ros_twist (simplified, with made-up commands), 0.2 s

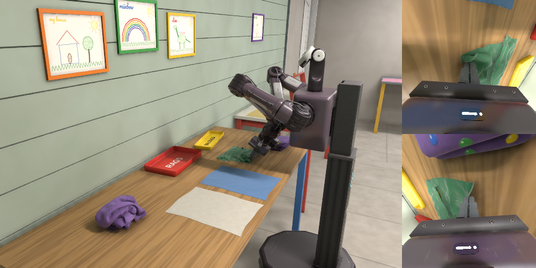R 345 -85 804, 50 3 -87, -87 0 -50, 2. L 345 52 803, 49 -3 -87, 87 0 49, 2. Base. Camera -280 1641 1486, 49 -82 -31, -86 -51 0

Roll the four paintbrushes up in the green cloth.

right_twist: {linear: {x: 0.000, y: 0.000, z: 0.005}, angular: {x: 0.00, y: 0.00, z: 0.00}}
right_gripper: {position: 0.020}
left_twist: {linear: {x: 0.000, y: 0.000, z: 0.005}, angular: {x: 0.00, y: 0.00, z: 0.00}}
left_gripper: {position: 0.020}
cmd_vel: {linear: {x: 0.000, y: 0.000}, angular: {z: 0.00}}
